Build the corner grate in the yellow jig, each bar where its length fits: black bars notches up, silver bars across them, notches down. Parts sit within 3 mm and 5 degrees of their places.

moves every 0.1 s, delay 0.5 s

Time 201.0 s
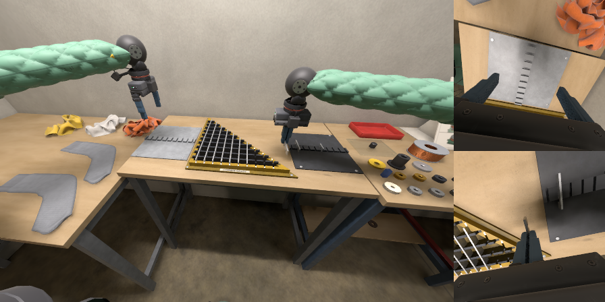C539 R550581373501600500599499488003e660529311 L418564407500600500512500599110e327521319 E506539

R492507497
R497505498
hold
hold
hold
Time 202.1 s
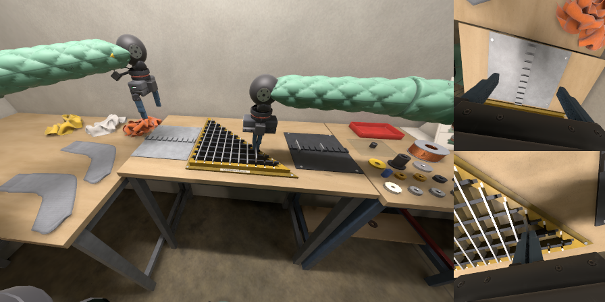C539 R525585369500600500599500488003e644528327 L419564407500600500512500599110e328521319 E506539

hold
R500501498
R500503497
R501504497
R501504498e498502502
R501505499
R500504499
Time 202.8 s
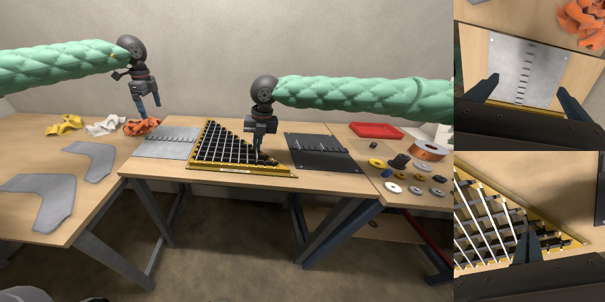C539 R526585369501600500599500488003e644528327 L418564407500600500512500599110e328521319 E506539

R501504499
R501502500
R501501501
hold
R501500500
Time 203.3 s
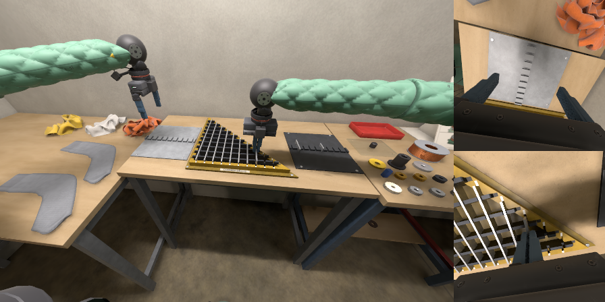C539 R526588369500600500599500488003e645529327 L418564407500600500512500599110e328521319 E506539

R501501499
R501503498
R501505498
R501504499
hold
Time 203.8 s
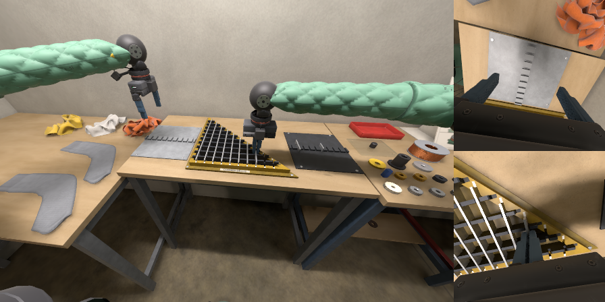C539 R526590369500600500599500488003e644530327 L418564407500600500512500599110e328521319 E506539

R500501499
hold
hold
R501500499500500500512
R501499499
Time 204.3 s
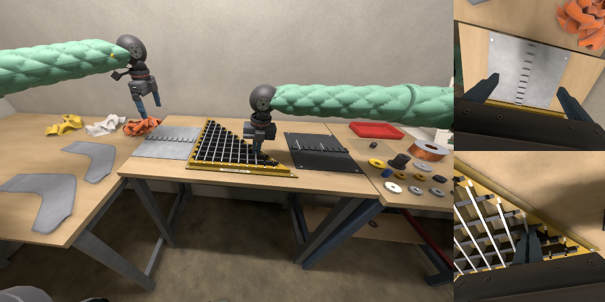C539 R526592369500600500599500488003e645531328 L418564407500600500512500599110e328521319 E506539

R501498499
R501496499
R501490499
R502485499
R509480502
R519478506
R536484511e521499481
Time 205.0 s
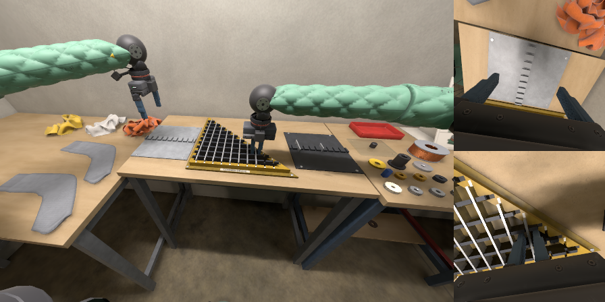C539 R526592369501600500599499488015e645531328 L418564407500600500512500599110e328521320 E506539

R550493515e528503474
R558498519e529509472
R561499521e530511470
R559503520e525511473
R553506517e520510477
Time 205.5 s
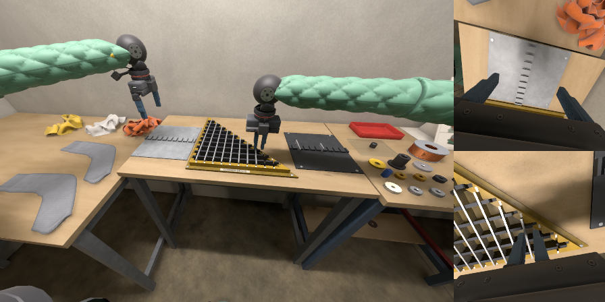C539 R531583371501600500599499488015e650528322 L419564407500600500512500599110e328521319 E506539

R545511514e515510482
R535514511
R523513507
R514509504
R506503501
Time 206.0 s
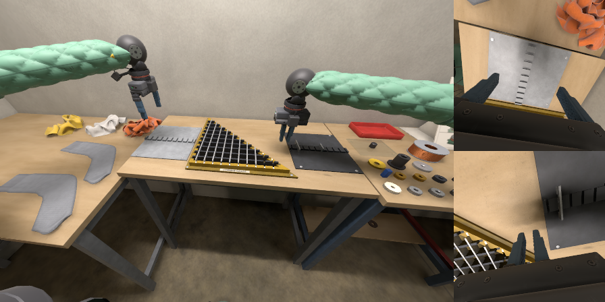C539 R558583380500600500599500488015e662531308 L418564407500600500512500599110e327521320 E506539

hold
hold
hold
R501499499
R501501499
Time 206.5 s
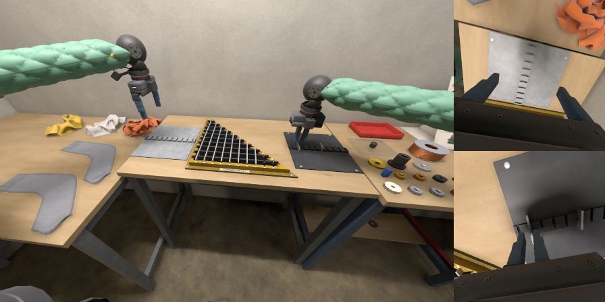C539 R575590386500600500599500488015e668535300 L418564407500600500512500599110e327521319 E506539

R500505499
R500508500
R500509500
R500507499
R500504498
R501501499
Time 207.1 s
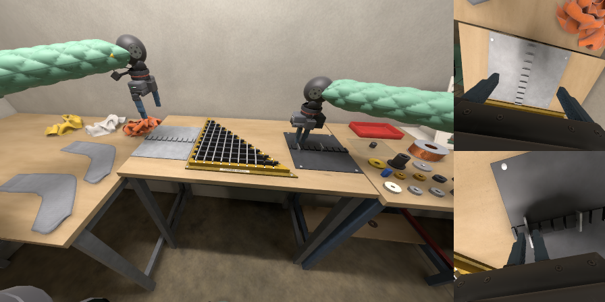C539 R575591386501600500599499488015e669536300 L418564407500600500512500599110e327521320 E506539

hold
R501499499501500500485
hold
hold
hold
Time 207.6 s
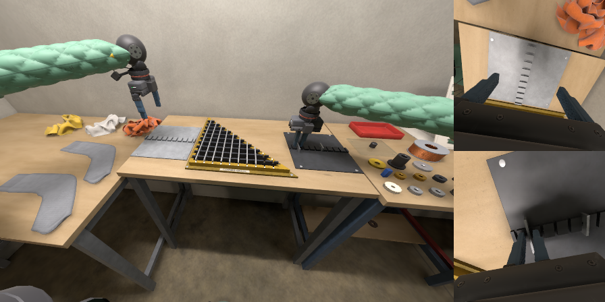C539 R575594386501600500599499488015e669537301 L418564407500600500512500599110e327521319 E506539

R500498499
R500493499
R500487499
R500478499
R498471497e496489504
R490473492e495489506
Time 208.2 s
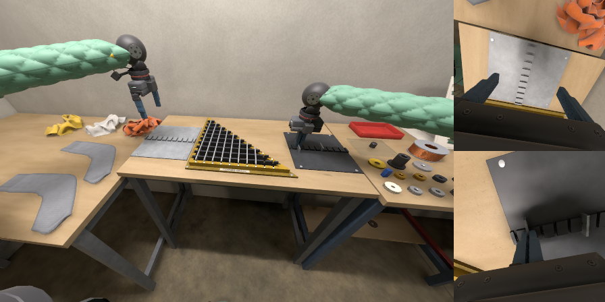C539 R575595386501600501599499488003e669537300 L418564407500600500512500599110e327521319 E506539

R481478487e492491510
R469488480499500500500e489495515
R459495474e486496519
R452498470e482495523
R452498469e479495525
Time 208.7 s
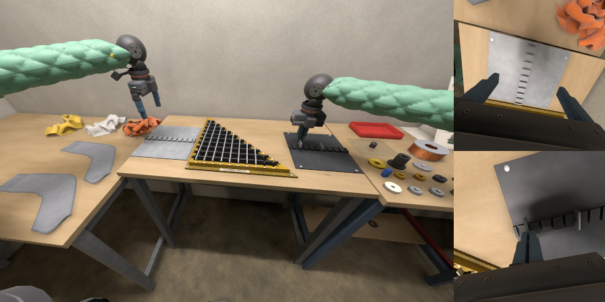C539 R574585385501600501599500488003e668533301 L418564407500600500512500599110e327521319 E506539

R454498470e479496525
R459499472e478496524
R466501477
R472502481
R481505487
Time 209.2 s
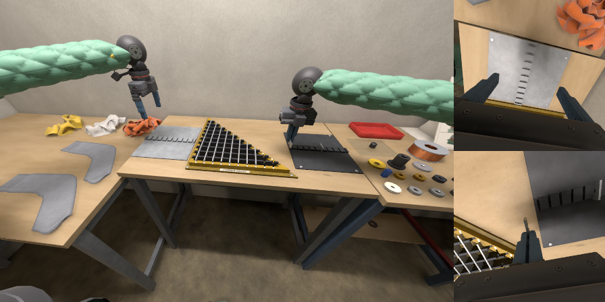C539 R554581374501600500599499488003e661529309 L418564407500600500512500599110e327521319 E506539

R488508491
R494507495
R498504497
hold
R501500499
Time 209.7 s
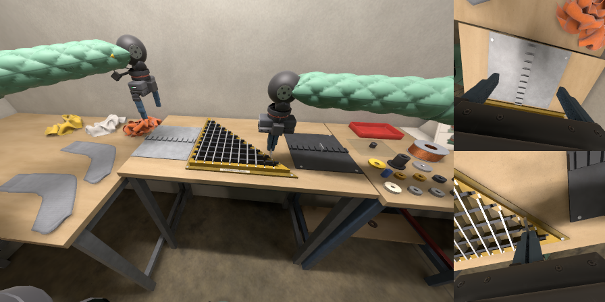C539 R535582362501600500599499488003e653527319 L418564407500600500512500599110e328521320 E506539

R501499499
hold
hold
R501501498
R501503498
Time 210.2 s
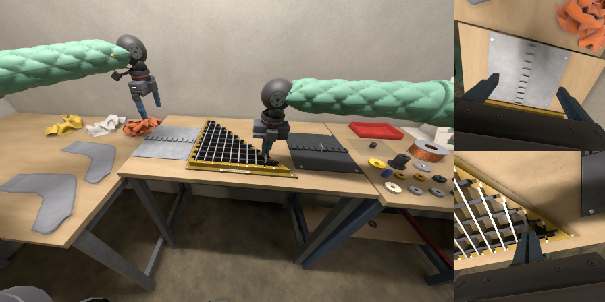C539 R532585360501600500599499488003e652528320 L418564407500600500512500599110e328521320 E506539

R501504498
R501505499
R501505499
R501505499
R501503499
R501501500
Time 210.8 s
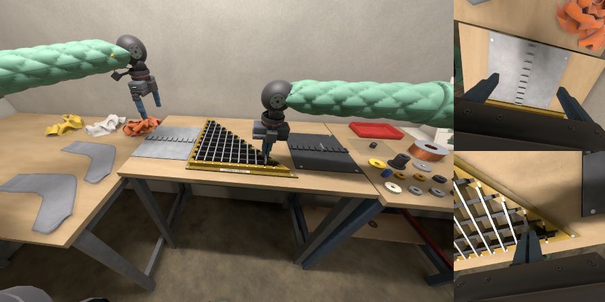C539 R532587360501600500599499488003e652529320 L418564407500600500512500599110e328521320 E506539

R501500501
R501500501
R501501500
R500503498
R500505498
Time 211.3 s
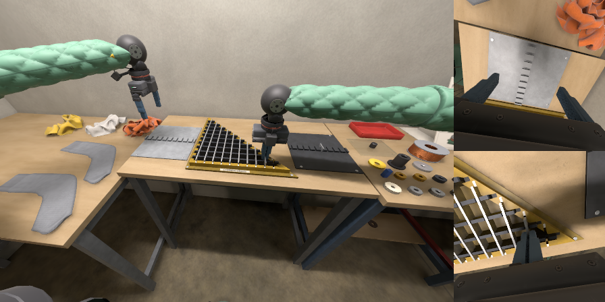C539 R533589360501600500599499488003e652531320 L418564407500600500512500599110e328521320 E506539

R501505499
R501503499
hold
hold
hold
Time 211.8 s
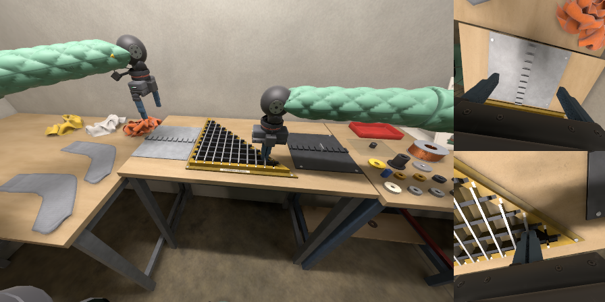C539 R532591361501600500599499488003e652532321 L418564407500600500512500599110e328521320 E506539

R501500498500500500512
R501499498
R501498499
R501496499
R501491499e498495501
R502486499
R508481502
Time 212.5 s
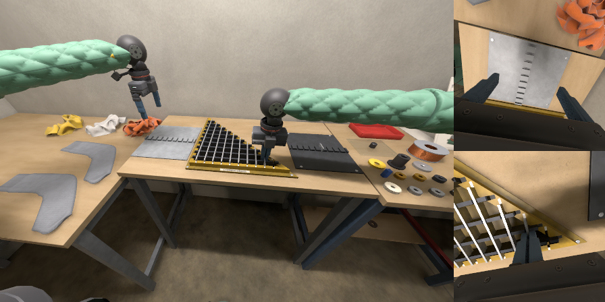C539 R532592360501600501599499488003e652532321 L418564407500600500512500599110e328521320 E506539

R516479505
R530484511
R543492516
R554497520e526508471
R557499521e525507470
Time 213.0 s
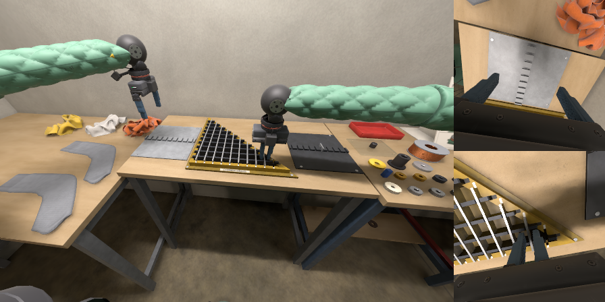C539 R533589360501600500599499488015e652529320 L418564407500600500512500599110e328521319 E506539

R557499522e522508472
R556499522500500500500e520510474
R557499523e517508476
R558500522
R553503520
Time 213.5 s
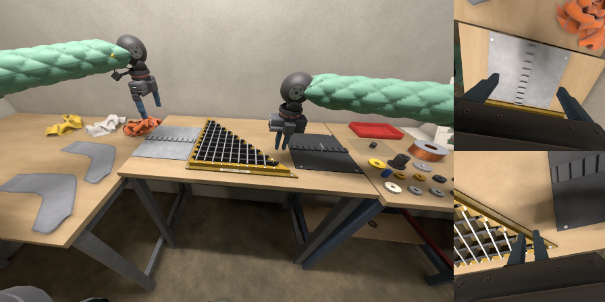C539 R553583368500600500599500488015e665530305 L418564407500600500512500599110e327521320 E506539

R547507518
R537511514
R530514511e503507496
R520511507e501504499
R513507504
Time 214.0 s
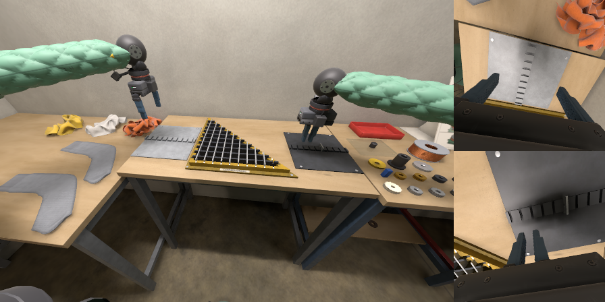C539 R583583380500600500599500488015e674534290 L418564407500600500512500599110e327521320 E506539

R506503501
hold
hold
hold
hold
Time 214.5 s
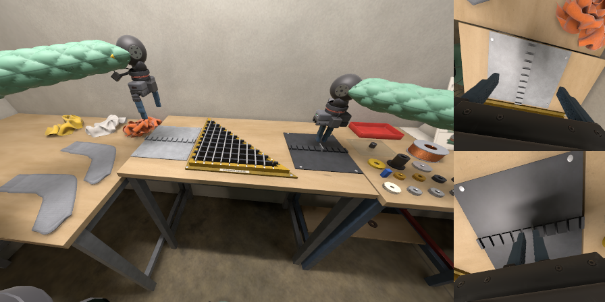C539 R599589386500600500599500488015e677537286 L418564407500600500512500599110e327522320 E506539

R499498499
R498498499
hold
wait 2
R501503499
R501508499
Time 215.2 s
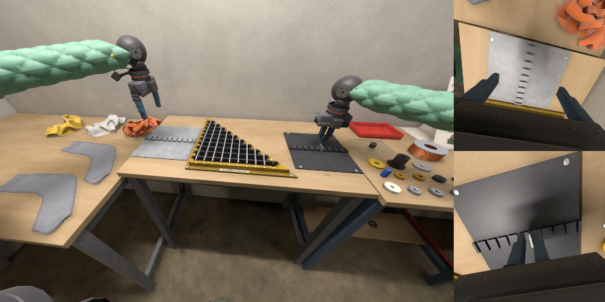C539 R600590387500600500599500488015e677538286 L418564407500600500512500599110e327521320 E506539

R500510499
R500509499
R500505499
R500502499500500500485
R500500499
hold
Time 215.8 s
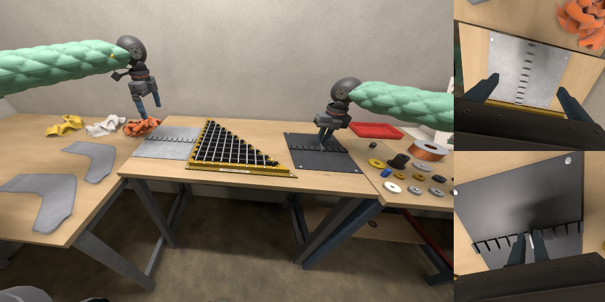C539 R600592387500600500599500488015e677538286 L418564407500600500512500599110e327521320 E506539

hold
R500498499
R500493499
R500486499
R499477499
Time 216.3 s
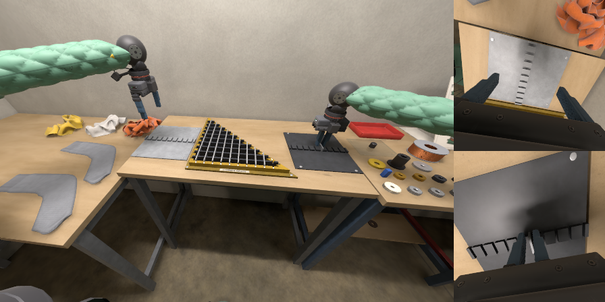C539 R600595387500600500599500488009e677540286 L418564407500600500512500599110e327521320 E506539

R496470497e496490506
R487473493e495490508
R476479488e494491510
R464488482e491493515
R453495477e489494519
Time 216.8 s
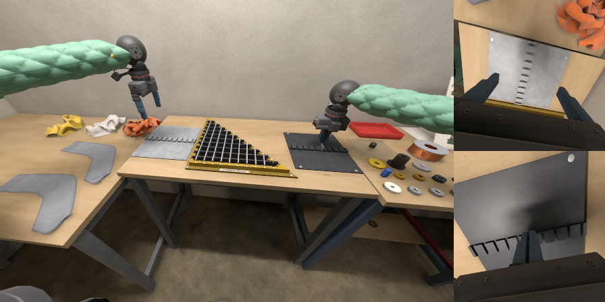C539 R600591387500600500599500488003e677538286 L418564407500600500512500599110e327521320 E506539

R448499475
R447499473
R446499473
R446499473e480495530
R449499475e477493531
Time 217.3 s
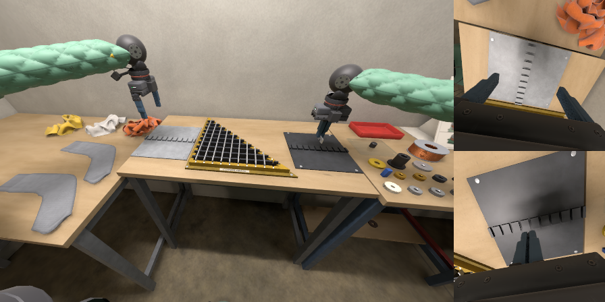C539 R588581381501600500599500488003e674532290 L418564407500600500512500599110e327521320 E506539

R452498476e477494530
R459500479e478496527
R469502484
R479505489
R486507492
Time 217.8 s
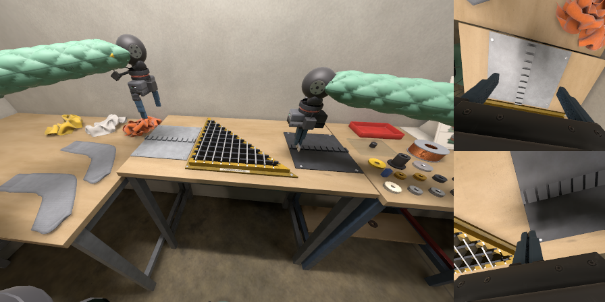C539 R559581368501600500599499488003e665529304 L418564407500600500512500599110e327521320 E506539

R493507495
R498505497
hold
hold
hold
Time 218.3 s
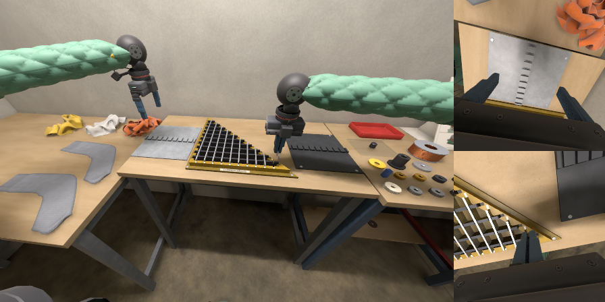C539 R541583360501600500599499488003e658528313 L418564407500600500512500599110e328521320 E506539

hold
hold
R502499500
hold
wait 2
R501500498
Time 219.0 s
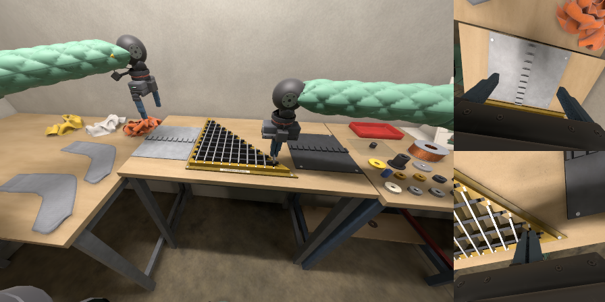C539 R540585359500600500599500488003e658529314 L418564407500600500512500599110e328521320 E506539

R501502497
R501504497
R501505498
R501505499
R501505499
R501504499
R501503500
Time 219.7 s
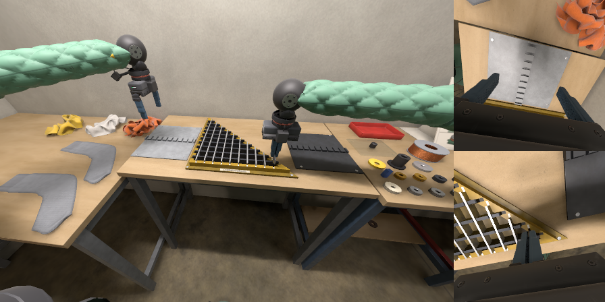C539 R540586359500600500599500488003e658530314 L418564407500600500512500599110e328521320 E506539

hold
R501500501
R501500501
R500502499
R500504498
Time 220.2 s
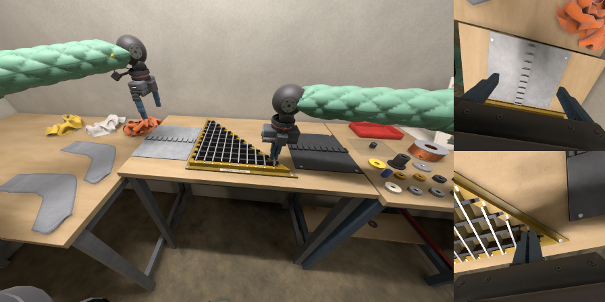C539 R540589359500600500599500488003e658531314 L418564407500600500512500599110e328521320 E506539

R501505498
R501504499
R501502499
hold
hold
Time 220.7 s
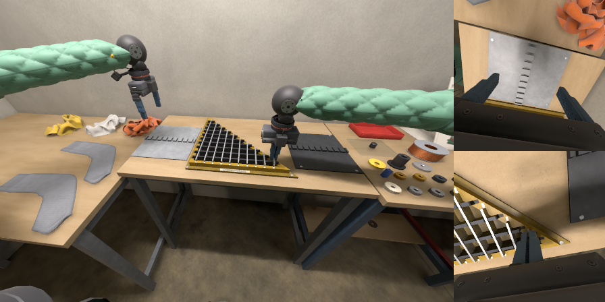C539 R540590360500600500599500488003e658532314 L418564407500600500512500599110e328521320 E506539

R501500499500500500512
R501499499
hold
R500496498
R500492498
R501488499
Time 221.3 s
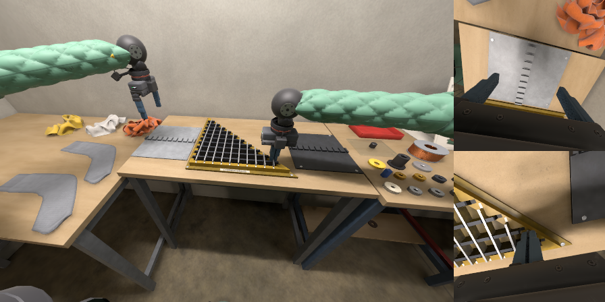C539 R541592360500600500599500488003e658533314 L418564407500600500512500599110e328521320 E506539

R502479500e500490499
R505470501
R515462504
R527459508
R540460513
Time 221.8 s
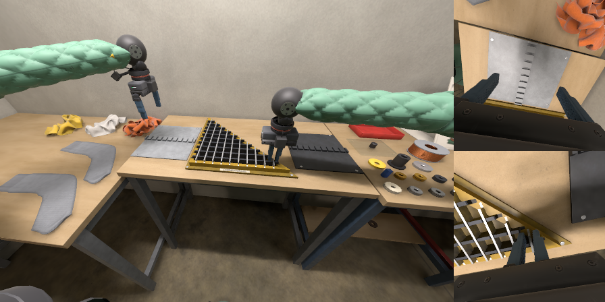C539 R540591359500600500599500488015e658532314 L418564407500600500512500599110e327521320 E506539

R548467516500500500540e519494473
R551477517500500500540
R545486515501500500540
R537494512500500499540
R530497510500500499540
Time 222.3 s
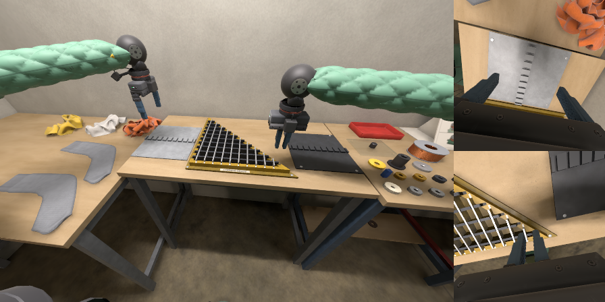C539 R548573362500600500599500488015e663525306 L418564407500600500512500599110e328521320 E506539

R520499506500500500540
R512499503501500500539
hold
hold
hold
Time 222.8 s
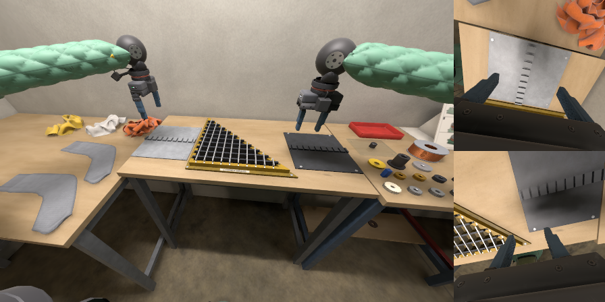C539 R570564369500600500599500488055e670525295 L418564407500600500512500599110e327521320 E506539

hold
hold
hold
hold
hold
